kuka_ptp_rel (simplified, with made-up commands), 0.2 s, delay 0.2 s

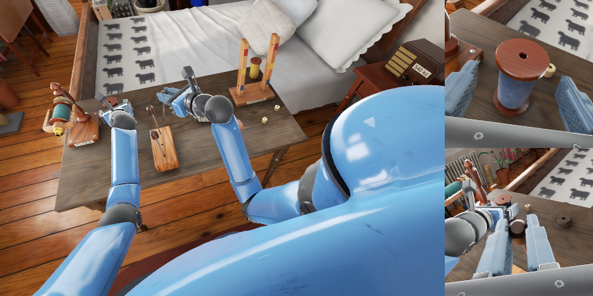R joints -2 10 133 24 -71 166, 597 -114 243, 88 41 -26, 42 -91 0, 20. L joints -18 36 65 -35 -43 -141, 817 70 81, 91 12 -41, 13 -99 0, 90. Torso joints 552. Base. Camera 91 -35 668, 47 -27 -84, -50 -86 0

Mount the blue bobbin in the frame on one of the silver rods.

R: GRIP(0.3)
L: PTP_REL {A1 0.41, A2 2.34, A3 -6.26, A4 -3.06, A5 3.25, A6 3.81}
